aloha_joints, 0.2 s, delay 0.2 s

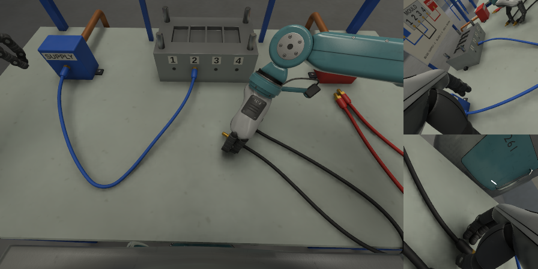R joints 94 36 -94 104 120 -70 -93, 396 -74 16, 10 17 -98, -86 52 0, 27, tips 15 26 124, 23 67 125, 6 68 125. L joints 39 69 5 101 97 -96 -31, 450 420 165, 0 0 -100, -65 76 0, 96, tips 15 12 123, 21 -104 125, 4 -107 125. Torso joints 232. Base. Head 1 59. Camera 167 1 420, 52 1 -86, 2 -100 0
[0.689, 1.202, 0.092, 1.759, 1.701, -1.676, -0.540, 1.00, 0.015, 0.012, 0.123, 0.021, -0.104, 0.125, 0.004, -0.107, 0.125, 1.641, 0.630, -1.641, 1.815, 2.090, -1.222, -1.622, 0.28, 0.015, 0.026, 0.124, 0.023, 0.067, 0.125, 0.006, 0.068, 0.125, 0.232, 0.000, 0.000, 0.000, 0.020, 1.030]

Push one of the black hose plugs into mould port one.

[0.694, 1.201, 0.088, 1.758, 1.700, -1.676, -0.540, 1.00, 0.015, 0.012, 0.123, 0.021, -0.106, 0.124, 0.004, -0.107, 0.125, 1.637, 0.627, -1.644, 1.809, 2.085, -1.220, -1.626, 0.18, 0.015, 0.032, 0.124, 0.023, 0.064, 0.125, 0.006, 0.062, 0.125, 0.232, 0.000, 0.000, 0.000, 0.019, 1.029]
